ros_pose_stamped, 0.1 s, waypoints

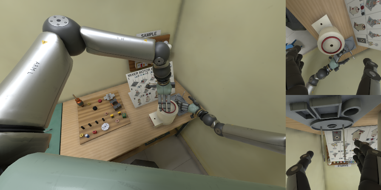R 643 -266 915, 83 49 -28, -51 86 0, 109, tips 0 -64 145, 23 63 147, 0 63 147, -23 63 147. L 517 -87 1094, 14 -24 -96, 99 -5 15, 126, tips 0 88 137, 23 -87 138, 0 -87 138, -23 -87 138. Base. Head 7 51. Camera 131 6 1573, 62 7 -78, 11 -99 0
right_pose: {position: {x: 0.6431, y: -0.2663, z: 0.9147}, orientation: {x: -0.210, y: 0.773, z: 0.158, w: 0.578}}
right_gripper: {position: 0.1093}
right_thumb: {thumb_x: 0.0000, thumb_y: -0.0644, thumb_z: 0.1449}
right_index: {index_x: 0.0230, index_y: 0.0626, index_z: 0.1468}
right_middle: {middle_x: 0.0000, middle_y: 0.0626, middle_z: 0.1468}
right_ring: {ring_x: -0.0230, ring_y: 0.0626, ring_z: 0.1468}
left_pose: {position: {x: 0.5168, y: -0.0874, z: 1.0935}, orientation: {x: 0.724, y: 0.675, z: -0.033, w: 0.137}}
left_gripper: {position: 0.1261}
left_thumb: {thumb_x: 0.0000, thumb_y: 0.0885, thumb_z: 0.1367}
left_index: {index_x: 0.0230, index_y: -0.0871, index_z: 0.1383}
left_middle: {middle_x: 0.0000, middle_y: -0.0871, middle_z: 0.1383}
left_ring: {ring_x: -0.0230, ring_y: -0.0871, ring_z: 0.1383}
base: {forward: 0.0000, left: 0.0000, turn_left: 0.000}
head: {pan: 0.115, tilt: 0.890}

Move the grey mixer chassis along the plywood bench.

right_pose: {position: {x: 0.6423, y: -0.2668, z: 0.9146}, orientation: {x: -0.210, y: 0.772, z: 0.158, w: 0.578}}
right_thumb: {thumb_x: 0.0000, thumb_y: -0.0648, thumb_z: 0.1448}
right_index: {index_x: 0.0230, index_y: 0.0627, index_z: 0.1470}
right_middle: {middle_x: 0.0000, middle_y: 0.0627, middle_z: 0.1470}
right_ring: {ring_x: -0.0230, ring_y: 0.0627, ring_z: 0.1470}
left_pose: {position: {x: 0.5182, y: -0.1028, z: 1.0632}, orientation: {x: 0.645, y: 0.746, z: -0.058, w: 0.155}}
left_thumb: {thumb_x: 0.0000, thumb_y: 0.0888, thumb_z: 0.1365}
left_index: {index_x: 0.0230, index_y: -0.0872, index_z: 0.1383}
left_middle: {middle_x: 0.0000, middle_y: -0.0872, middle_z: 0.1383}
left_ring: {ring_x: -0.0230, ring_y: -0.0872, ring_z: 0.1383}
base: {forward: 0.0001, left: 0.0000, turn_left: -0.001}
head: {pan: 0.111, tilt: 0.890}
